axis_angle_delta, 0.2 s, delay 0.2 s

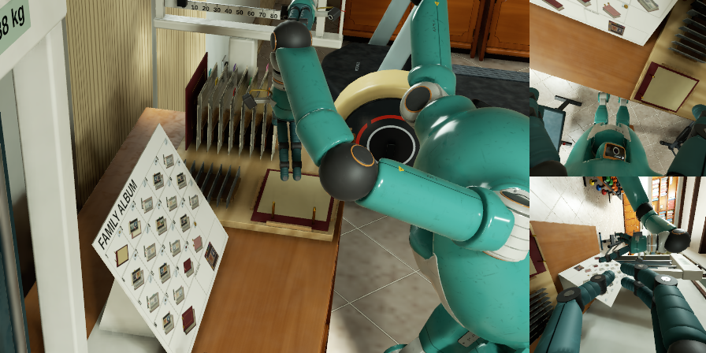R 385 -250 383, 23 92 -32, 14 30 95, 7, tips 0 -13 146, 12 12 146, -12 12 146. L 439 -23 267, 0 0 -100, 0 -100 0, 126, tips 0 102 125, 12 -102 129, -12 -102 129. Base. Camera 691 1389 1104, -13 -84 -53, -99 12 5

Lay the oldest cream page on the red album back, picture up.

right position: 9.5 -4.2 2.6; rotation: 0.71 -0.01 -0.71 31.3; gripper: 0.8; thumb: 0.0 -0.1 0.0; index: 0.0 0.0 0.0; middle: 0.0 0.0 0.0
left position: 0.0 0.0 0.0; thumb: 0.0 0.0 0.0; index: 0.0 0.0 0.0; middle: 0.0 0.0 0.0
